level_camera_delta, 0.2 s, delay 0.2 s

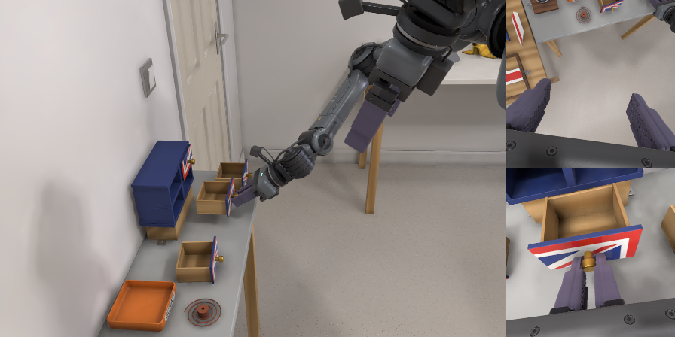R -80 754 1071, -80 59 9, 11 0 99, 15. L 145 274 554, -28 93 25, 54 -7 84, 94. Base. Camera 819, -3 52 85, 100 5 0

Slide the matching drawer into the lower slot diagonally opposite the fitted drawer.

R468475437500500500485 L500500500 B500500500
